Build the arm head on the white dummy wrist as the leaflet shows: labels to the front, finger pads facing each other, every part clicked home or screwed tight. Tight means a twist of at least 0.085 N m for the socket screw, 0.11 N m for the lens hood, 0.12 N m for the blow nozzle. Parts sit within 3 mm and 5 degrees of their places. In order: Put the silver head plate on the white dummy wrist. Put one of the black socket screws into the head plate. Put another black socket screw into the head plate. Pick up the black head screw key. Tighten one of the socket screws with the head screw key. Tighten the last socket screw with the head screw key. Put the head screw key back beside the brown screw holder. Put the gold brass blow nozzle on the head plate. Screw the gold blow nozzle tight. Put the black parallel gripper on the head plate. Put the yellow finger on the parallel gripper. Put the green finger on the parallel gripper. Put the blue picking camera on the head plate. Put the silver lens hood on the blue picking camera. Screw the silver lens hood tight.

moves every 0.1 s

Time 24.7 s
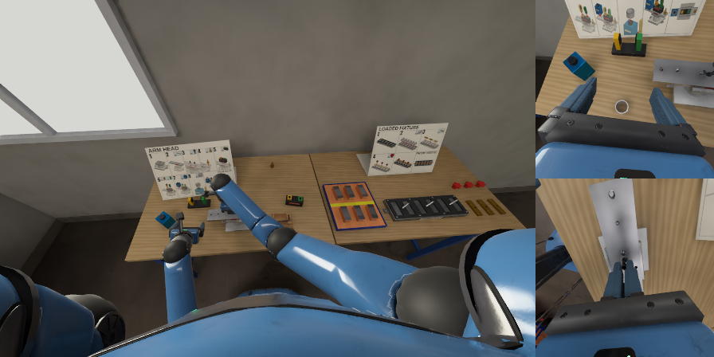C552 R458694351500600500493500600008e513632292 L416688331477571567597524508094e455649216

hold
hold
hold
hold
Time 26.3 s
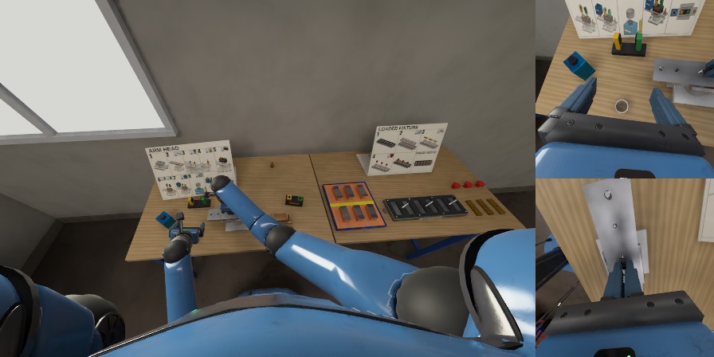C552 R457697352500600501494499600008e511630294 L416687331477571567597524508094e455649217

R501503500
R502498499
R501494499
R500491500
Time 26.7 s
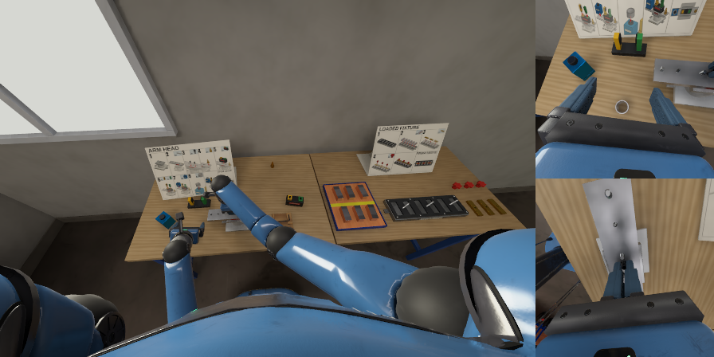C552 R458697351501600500494500600008e513631293 L416688330477571567597524508094e456649216

R500493500
R501496499
hold
R500499500
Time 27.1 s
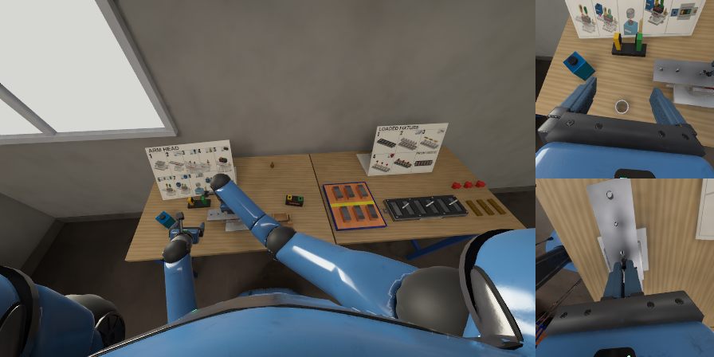C552 R458694351501600501494500600008e512631293 L416687331477571567597524508094e455649216

hold
hold
hold
hold
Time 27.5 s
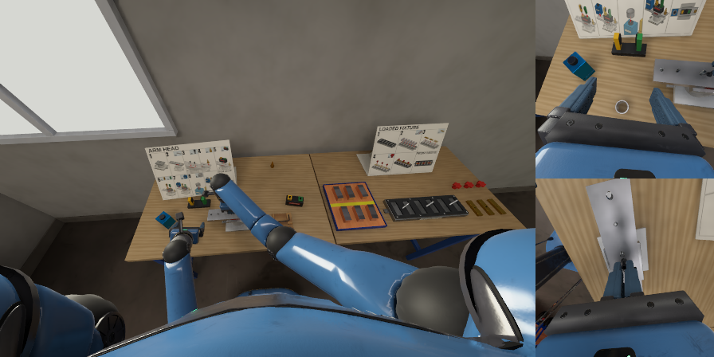C552 R458694351501600500494500600008e512631293 L416688331477571567597524508094e455649216

hold
R500501500
R500503501500500501500
R500506501
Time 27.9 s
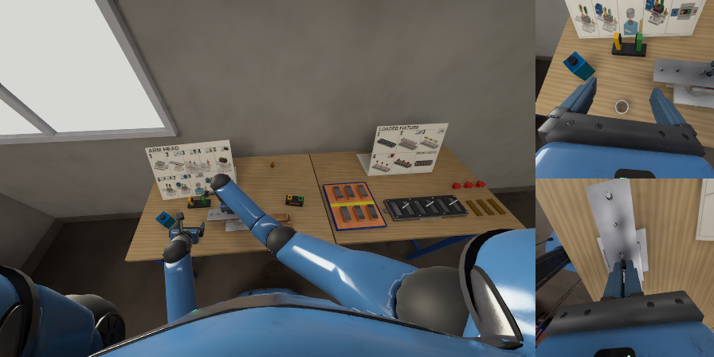C552 R458695351500600501494499600008e513631293 L416688331477571567597524508094e455649216

R500509500
R500507500
hold
hold
R499500499
